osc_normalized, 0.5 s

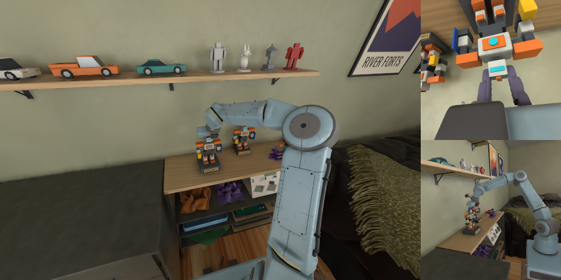R 635 15 197, 50 1 -86, -3 100 -1, 25. Base. Camera 27 164 586, 81 -20 -55, -23 -97 0

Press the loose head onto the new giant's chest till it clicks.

[0.000, 0.001, -0.080, 0.000, 0.000, 0.000, 0.56, 0.000, 0.000, 0.000]
